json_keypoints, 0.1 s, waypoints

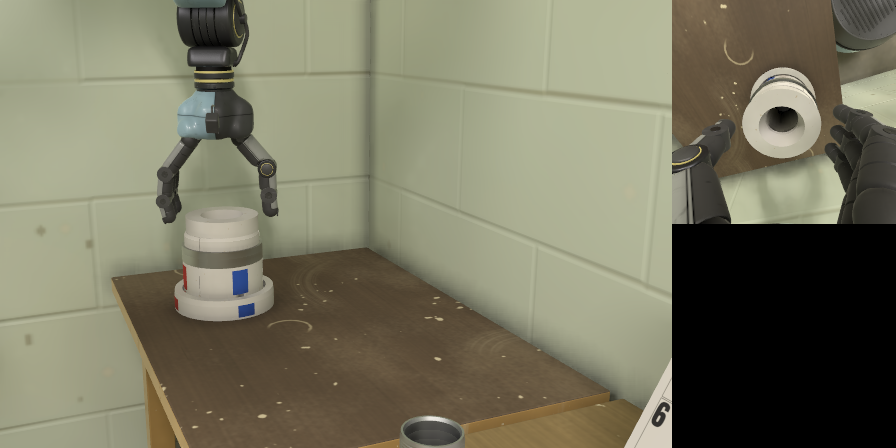R 699 3 943, 1 1 -100, -68 73 0, 131, tips 0 -79 176, 30 73 178, 0 75 178, -30 73 178. Camera -85 -903 1206, 74 63 -24, 65 -76 0
{"arm": {"points": [698.3, 2.7, 1062.7, 750.8, -51.7, 942.8, 647.9, 58.7, 942.7], "thumb": [0.0, -78.9, 175.7], "index": [30.3, 72.9, 178.1], "middle": [0.0, 75.4, 178.3], "ring": [-30.3, 73.2, 178.1]}}

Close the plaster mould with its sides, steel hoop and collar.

{"arm": {"points": [699.6, 2.6, 1112.8, 748.5, -49.7, 991.9, 648.9, 57.1, 993.7], "thumb": [0.0, -76.4, 175.8], "index": [30.3, 73.0, 177.9], "middle": [0.0, 73.8, 178.2], "ring": [-30.3, 73.7, 177.9]}}
